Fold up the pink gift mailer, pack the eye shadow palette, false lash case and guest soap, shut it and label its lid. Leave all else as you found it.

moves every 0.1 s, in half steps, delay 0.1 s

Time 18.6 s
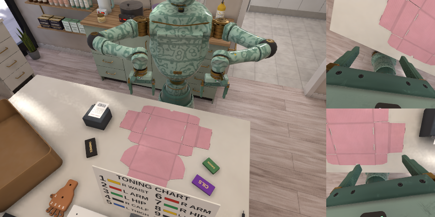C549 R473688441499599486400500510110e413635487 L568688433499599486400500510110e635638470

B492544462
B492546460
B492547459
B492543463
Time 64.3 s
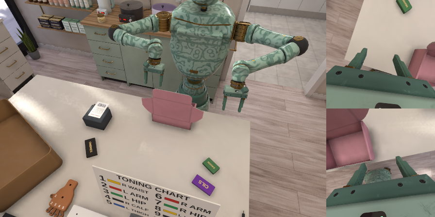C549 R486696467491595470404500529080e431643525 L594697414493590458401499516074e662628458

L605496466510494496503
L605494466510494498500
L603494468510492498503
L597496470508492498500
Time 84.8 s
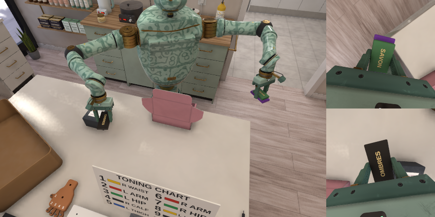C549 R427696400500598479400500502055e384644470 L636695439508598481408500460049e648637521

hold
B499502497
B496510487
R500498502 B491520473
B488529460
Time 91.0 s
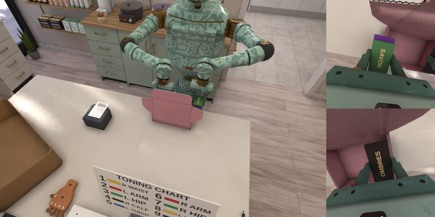C549 R502710441494598481404499530055e452652502 L549697429494598480404500529049e622631454

R516596495
R502574500
R498550502
R500526502
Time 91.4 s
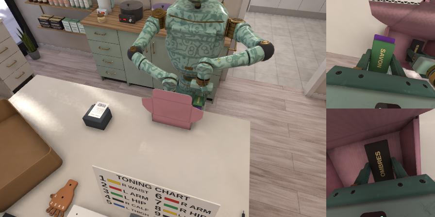C549 R507729439494598481405500530055e460664500 L548697429494598480404500529049e622631454

R500508502
hold
hold
R500502502500500500515
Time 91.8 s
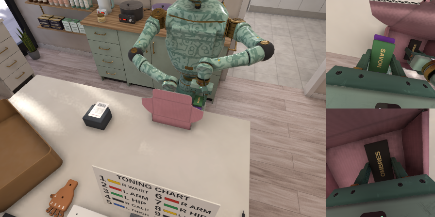C549 R507732439494598480404500530055e460666501 L549697429494598480404500529049e622631454

hold
hold
R498500500
R498474500
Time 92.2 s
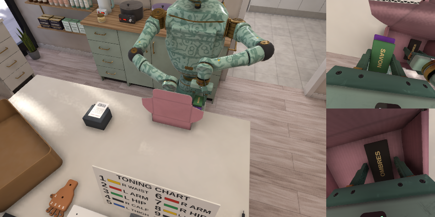C549 R507732439494598480404500530070e460666501 L548697429494598480404500529049e622631454

R498426500
R492392506498498500500
R473388515498494498500
R455408520492478496494
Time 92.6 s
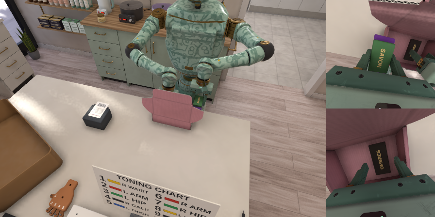C549 R506716440494598479404500528070e457658500 L549697429494598480404500529049e622631454

R443436522484454491500
R439456526478440489494 L482506503
R435462530476434489500 L454516506
R435462524476432489494 L428532507
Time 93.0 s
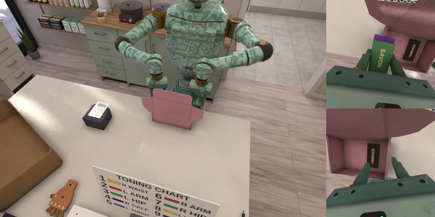C549 R494703444510594468401509493058e440655512 L546698429494598480404500530049e621631454

R435458514476434487500 L416552509
R440456498476434487495 L426574507
R445452482474434489500 L450594504
R453450468474434489494 L474596501
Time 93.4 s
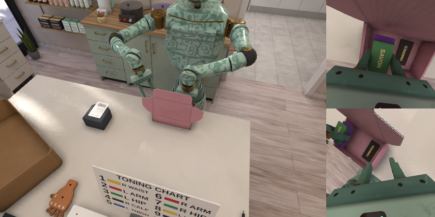C549 R480694446537585463417512445047e428658529 L530712431495598481404501529049e604638453

R457450458474434489500 L492584502
R460450455476434489495 L500566502
R460450457476434489500 L502550500
R469460467480448491500 L502530500
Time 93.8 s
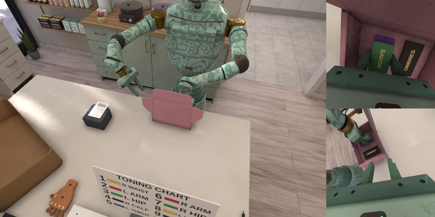C549 R470683436561575473454506411036e431658524 L528728431494598480405500530049e599650454

R487480486488474496500
hold
L500498502
hold
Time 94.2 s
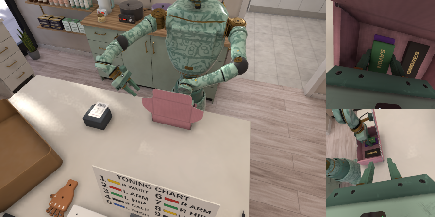C549 R467679433568570479471500404036e437655515 L528731431494598480405500530049e598652454

hold
R502500500
R504498500
hold
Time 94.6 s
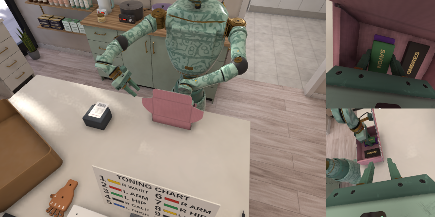C549 R468679433568571479470500405036e437655515 L528731431494598480405500530049e598653454

hold
hold
L500498502500500500515
hold
hold
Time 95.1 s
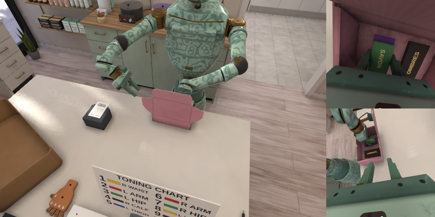C549 R468679433568571479470500405036e437655515 L528731431494598480405500530050e598653454

hold
L502474500
L502426500
L510394498500504502500
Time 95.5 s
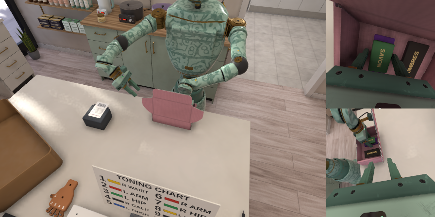C549 R468679433568571479470500405036e437655515 L528729431494598480405500530064e599651454

L522386497498512502500
L536396491496526506494
L550412488494548512500
L559422486493562516496
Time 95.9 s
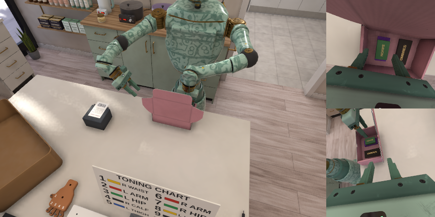C549 R468679433568571479470500405036e437655515 L532707430489597479408498539058e608639453

L561426486491566516500
L553420482491568516495
L535416475491568518500
L511412466491568518496
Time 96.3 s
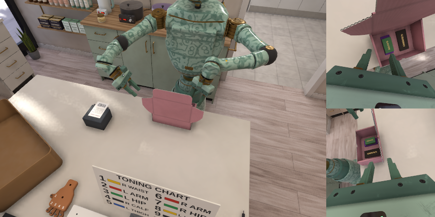C549 R468679433568571479470500405036e437655515 L544690426469594484437492577049e631638455

L487412462491568518500
L471412459489568518495
L465416459489566516500
L465418461491564516496
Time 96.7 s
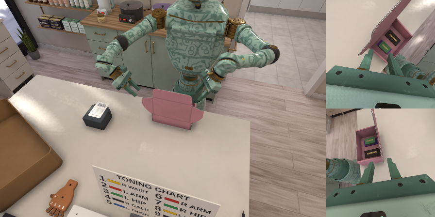C549 R468679433567571479470500405036e437655515 L542671418452588499484493598040e630637455

L465422463491562518500
L473442473491548514500
L486472487
L498492498498504502500
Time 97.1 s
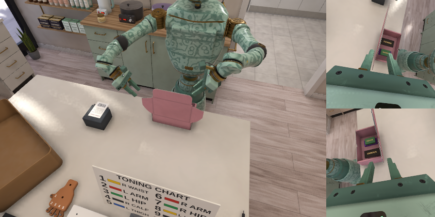C549 R468679433567571479470500405036e437655515 L536656411445582517528499596036e612632453

hold
hold
R522528487504500498500 L480534503502498498500
R547556476508498498500 L460566509504498498500
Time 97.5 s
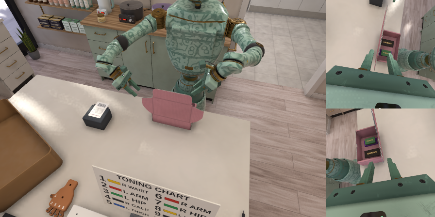C549 R468679433567571479470500405036e437655515 L536655410445582517530500595036e610632453

R553560476 L458570510504500498500e478530497
R545546484502500500464 L468552511502500500464
R526524495 L482526509
L494506506
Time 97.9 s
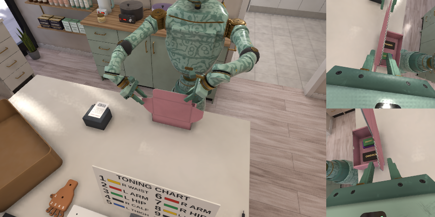C549 R478691428568571483471504404028e444660510 L527668412446582520530497595015e606638453

hold
L500502504496500500500
L502502508476500507500
L505504516456500512500
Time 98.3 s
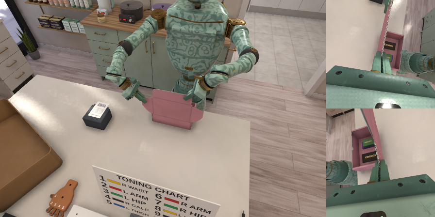C549 R479692428568571482471504404002e444660510 L527669412445582518529498596002e607639453

L507508522437500518500
R502500502500500498500 L509512522425500523500
L509518522419500525500
L507522522417500525500
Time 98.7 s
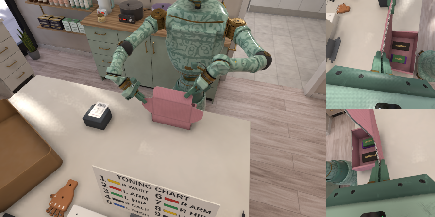C549 R479692428568571482471503404002e444661510 L528670416435574483527543586002e628646454

L505524520419500527500e555604540
L503526516423500527500e530646557
L502524512423500525500e511664578
L502524506425500525500e501646588
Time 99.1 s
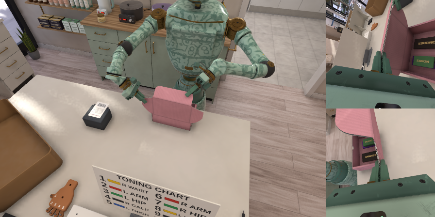C549 R479691428568571482471503404002e444661510 L529674420424538447514589544002e640669464

L502522502429498523500
L502516502443498518500
L502512502460498513500
L500506500478498507500
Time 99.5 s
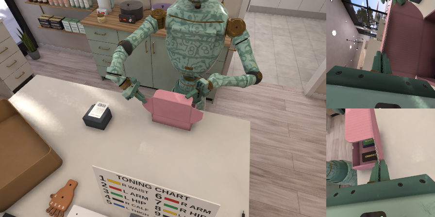C549 R479692428567572482471503404002e444660510 L529679421420497439499600497002e639695481

hold
L500498500
hold
L500494500506498500518
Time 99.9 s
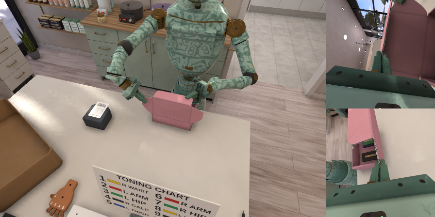C549 R479692428568571482471503404002e444660510 L529680422421490440497599487002e637699485

L500484498532498493500
L498478498557500484513
L498480498569500476500
L506480504565500476500
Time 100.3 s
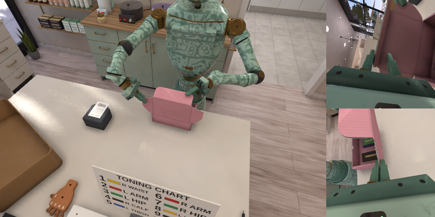C549 R479692428568571482471503404002e444660510 L529676421421512440504599515032e640689476

L531476523541502485500
L559472536520502493500
L575480527530504493500
L574492505548506490500
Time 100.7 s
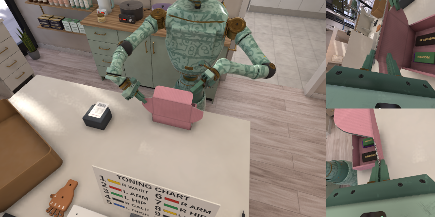C549 R479692428568571482471503404002e444660510 L538672426424536447513589543032e647672468

L567500476560508488500
L562504456564508488500
L560504450566508488500
L558506450568508488500
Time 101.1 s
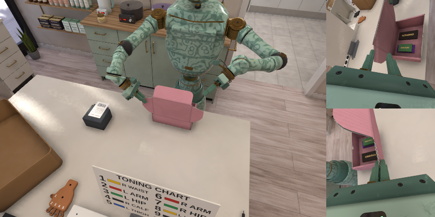C549 R479692428568571482471504404002e444660510 L552672419426561472522561576032e656656469

L550508450568508488500
L536512449564506488503
L500524458558506490500
L467538465554506490500
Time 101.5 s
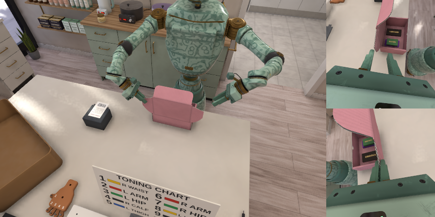C549 R479692428568571482471504404002e444660510 L562675409431571509529517594035e646651462

L443554482534504493500
L430562499
L442558510
L456546512500498498465
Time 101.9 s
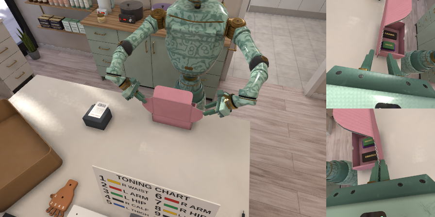C549 R479692428568571482471504404002e444660510 L550686406434570526533496594035e624652454

L476526509
L492510504
hold
R502498500500504498500 L498502504500496500500
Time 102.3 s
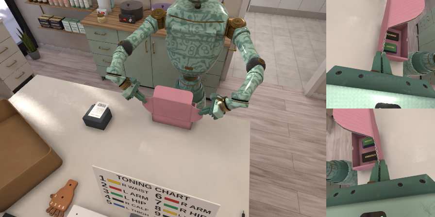C549 R479692428568571482471504404002e444660510 L546690407434570525532496595002e621655454

R504500506500526500500 L500502510500474498500
R507500514500554500500 L499502516498446496500
R511500520500576502500 L499500526498424494500
R515500521500588502500 L497500530500412494500e591474527
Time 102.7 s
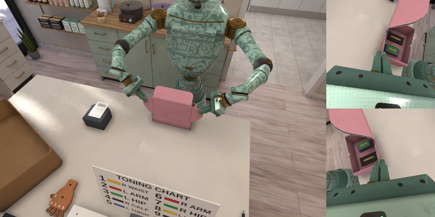C549 R480691430560572465446504416002e438663518 L547691408430572505504497600002e632656457

R519500517500584502500 L493500530500416496500e555460516
R520500513500576502500 L491502526502424498500
R520500511502570500500 L489502522502430498500
R520502507502572502500e531530465 L485502517504428496500e459520484
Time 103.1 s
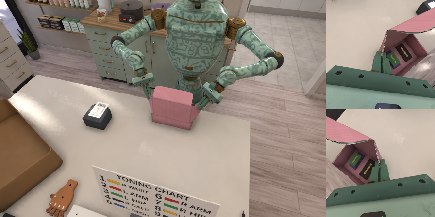C549 R484691434527573437407502462002e430663529 L545690414442572463446499584002e645650461

R522502503502576502500e556548444 L486504513504422496500e429546479
R520502499502576502500e566534432 L484504507502422498500e411536477
R518502495502574502500 L484504503500424498500
R514504501492558504500 L490506506492440502500
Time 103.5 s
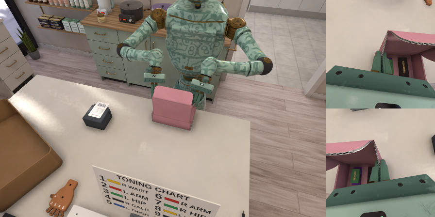C549 R489691435489573433402501517002e440669518 L541690418471573438409499542002e632656457

R510508510480534507500 L502510512480464505500
R507514526468516511500 L511518522468482511500
R507522536455508514500 L519524531456490512500
R505528540447500520500e484542545 L523530533447496514500e517558519
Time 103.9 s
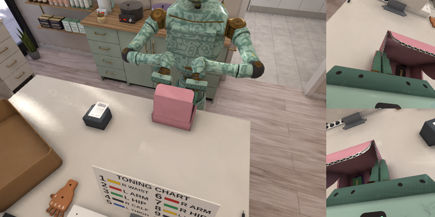C549 R492693438470559425408502538002e447674514 L540692423481558421402498522002e622660455

R503534540443496524500e480532547 L523534531441502514500e519556523
R501540538441496524500e490536542 L521540529439502514500e511562526
R503546536441500522500e509548534 L521544527439498516500e495572530
R503546530445502518500e523552525 L517544521445494518500e485574533
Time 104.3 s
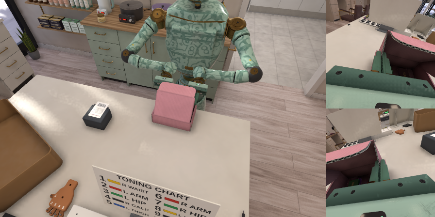C549 R494700446469518407405503532002e444682523 L543700431472517406404497528002e625671460

R501544524449504516500e531550519 L513542514449494516500e484576541
R499532516464504511500 L512530508464494511500e491560536
R498516510 L510516502484494505500
R496506504496502500500
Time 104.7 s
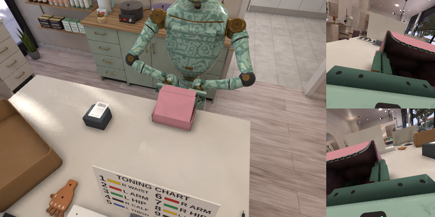C549 R495708450468485406405504532002e449690526 L544707434472485405404496529002e623685467

hold
R494502502
L506500494500494500518
hold
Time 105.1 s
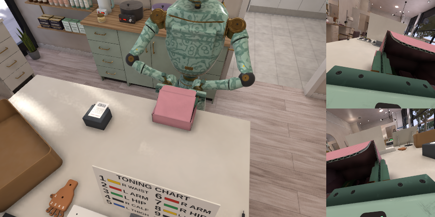C549 R495708450469484406405504531002e449691526 L544707434472484405404496529002e623686467

hold
hold
L502500500
L509504526500500500500
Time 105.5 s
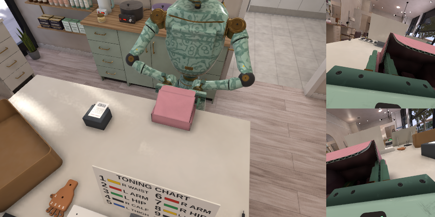C549 R495708450467485407405504532002e449691527 L545707434474484405404496526020e623686468

L520510567e523540535
L536498567504508492500
L553476530511520480500
L548456496519534467500
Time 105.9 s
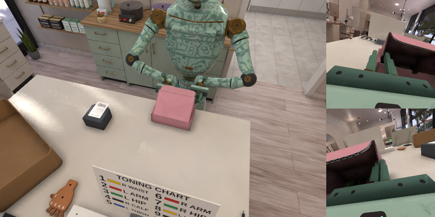C549 R495708450467485407405504532002e449691527 L550707445469488406405499531020e628690472

L527450485528546453505
L505446486532552445500e597330481
L488444490534554443511e592352513
L482442493534554447500e571378527
